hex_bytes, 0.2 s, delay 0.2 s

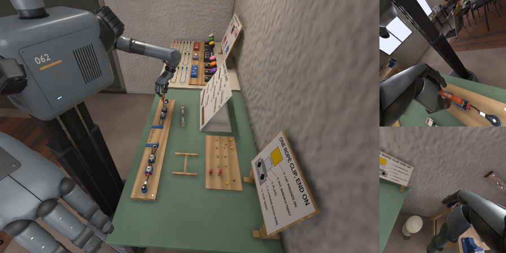R -163 262 107, 0 100 0, 88 0 -47, 96, tips 17 -13 122, 29 106 123, 6 107 125, -18 107 121. L -155 634 986, 1 100 0, 64 -1 76, 29, tips 17 -24 124, 26 -69 125, 6 -69 124, -13 -40 66. Base. Camera 794, 1 68 73, 100 -2 0

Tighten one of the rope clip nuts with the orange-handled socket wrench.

8008008008008008000008008008008008008008008008008008008007FB7FD7FC8067F2332B2F800800800800800800800800800800800800800800800
